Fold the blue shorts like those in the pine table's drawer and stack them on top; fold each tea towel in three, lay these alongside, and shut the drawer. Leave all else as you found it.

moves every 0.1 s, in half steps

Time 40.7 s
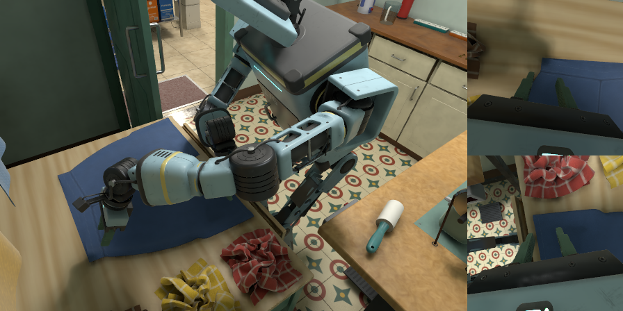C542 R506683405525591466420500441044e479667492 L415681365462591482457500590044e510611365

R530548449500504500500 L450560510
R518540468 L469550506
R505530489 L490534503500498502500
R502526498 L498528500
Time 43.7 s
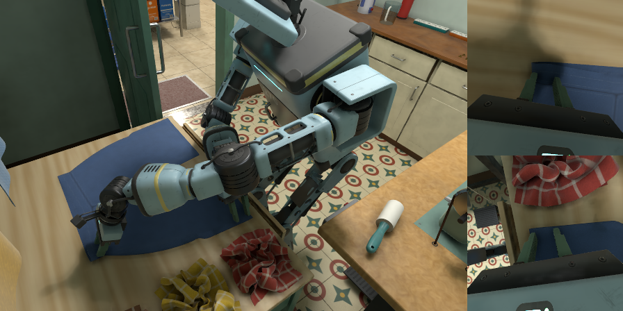C542 R510698398525590465419500442033e485670490 L408699367462590481455500589032e502625380

R494506497502500500491 L498508504500500500494
R492506497 L497508506
R494508497500500500496 L500508504500500498494
R494506495 L497508506
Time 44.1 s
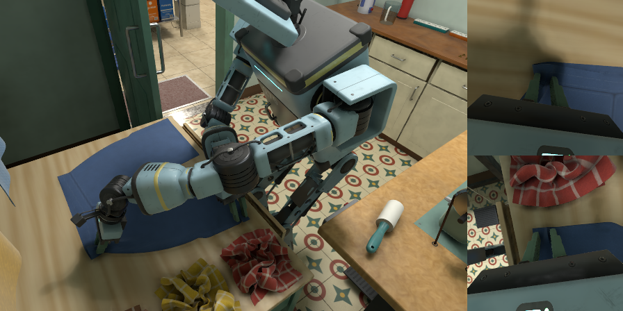C542 R509698398525590465419500442021e485670490 L408699368462590481455500590020e502625381

R494506497500502500493 L497510506502500500494
R493508495 L497508506
R494508497502500500495 L500508504500500500495
R494506497 L497510506
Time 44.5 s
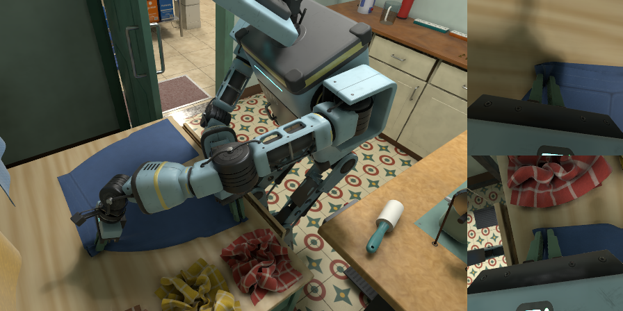C542 R508698397525590465418500442011e485669489 L407699369462590481455500589011e502625381

R494506497500500502496 L497508506500500498496
R492506497 L497508508
R492506497 L497510506
R493508495502500500500
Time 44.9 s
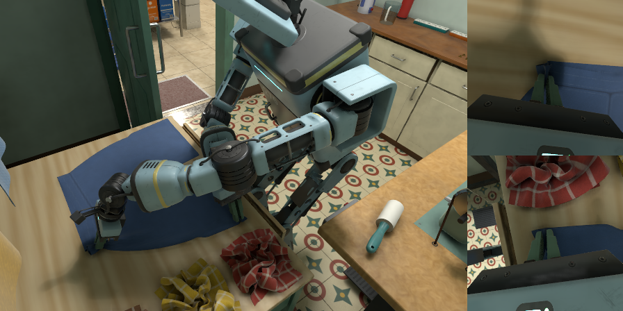C542 R507698396524590465418499442008e484669489 L407699370462590481455500589006e501626383

R494506495 L499510506
R494506497 L499508506
hold
L500510504
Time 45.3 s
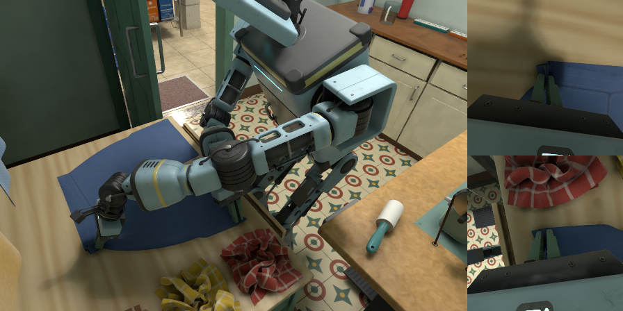C542 R507698396525591465419500442008e484669489 L407699370462590480455500589006e501626384

hold
hold
R496494500 L500502504
R496482502 L500496504
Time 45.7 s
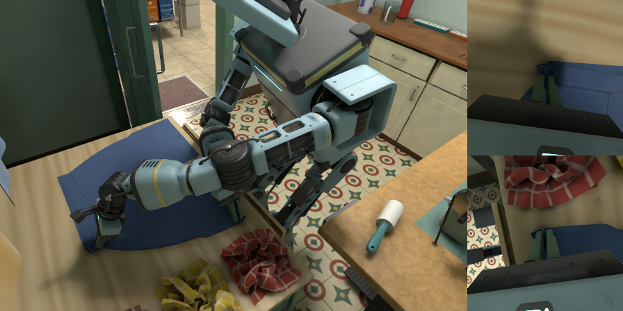C542 R507698396524591466418500442008e484668489 L406698370462590481455500589006e501625384

R496472502 L500490502502502500500
R498468502 L500484502
R500468502 L500482500
R500470502 L498482502
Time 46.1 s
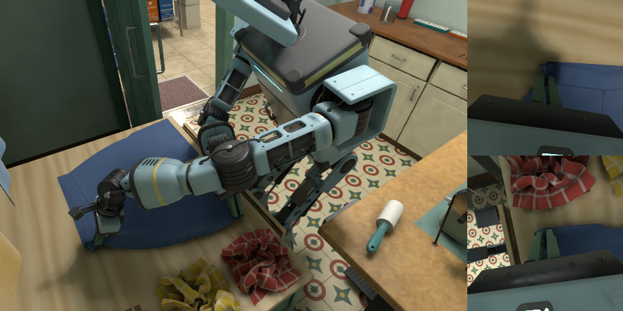C542 R506691397524591465418500442008e483667488 L406695371462591482456500590006e501624381

R500470502 L498482502
R500470504 L498482502
R498472504 L500484500
R498470502 L500484500
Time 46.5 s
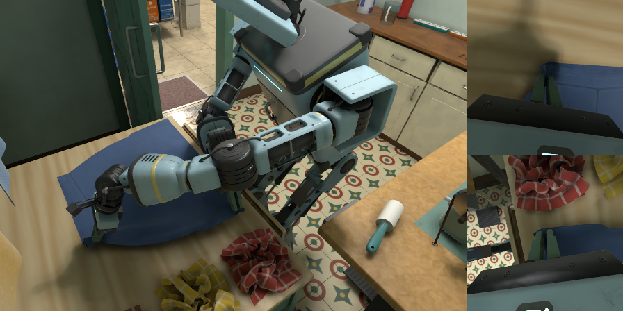C542 R505684397524591465418500442008e482665486 L406692371462591482456500590006e501622380

R502468500e483480490 L502484498
R504468500e475474491 L507484495
R504468500e479476490 L509484493
R506468499e479474490 L509484493
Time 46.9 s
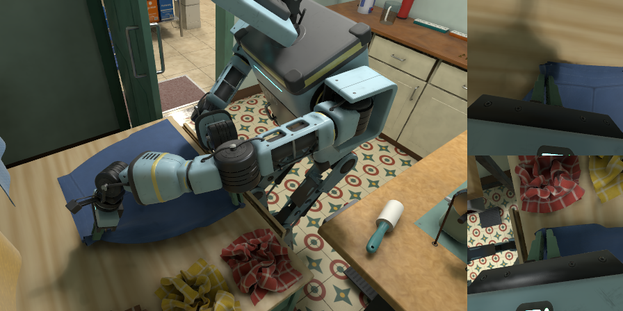C542 R506677397524591465418500442008e478661484 L407688370462591482456500590006e503619377

R506468499e477470489 L507484493
R506468501e481472490 L507482495
R506468501e481472490 L509484495
R506468501e479468490 L509484493
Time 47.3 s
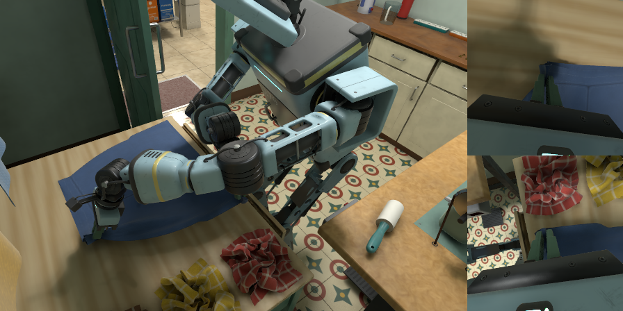C542 R507670397524591465418500442008e473655482 L409685369462591482456500590006e504616373

R504466500e483472490 L507484493
R504466498e491478489 L507482493
R506468499e487472488 L508484497
R506468501e481464490 L509484493
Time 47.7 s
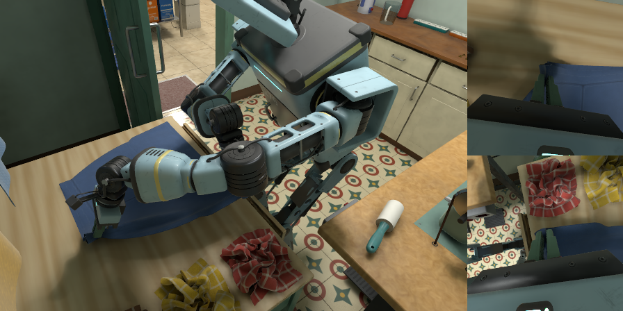C542 R508663397524591465418500442008e470649480 L411681368462591482456500590006e506614370

R506466501e485466490 L511484493500500500490
R506464501e485466490 L511482491
R508464501e483462492 L513482489
R508466503e487466490 L515484492
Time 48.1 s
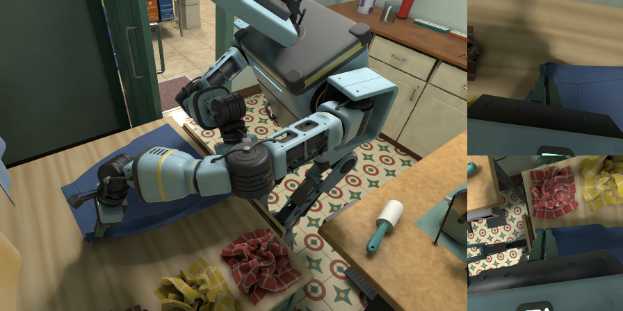C542 R510656397524591465418500442005e466641478 L413677366462591482456500590005e509612366

R506464503502500498495e493474491 L513482491
R508466503e493470491 L513482489
R508464501e487460494 L513482489
R508466501e489462495 L515484490
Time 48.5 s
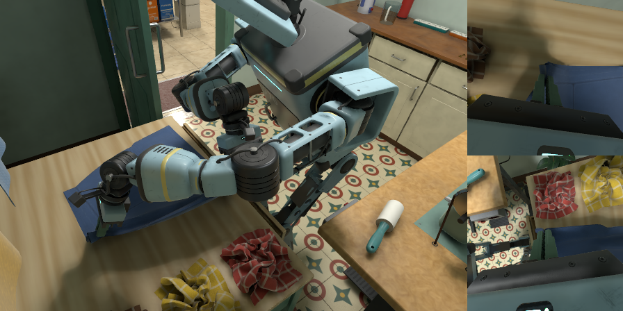C542 R511649398524591466418500442003e464634476 L416674364462591482456500590005e512609362

R508468501e493470493 L517486490
R510470501e495472493 L520484486
R512472501e495470493 L520486486
R512474501e497470494 L520486484
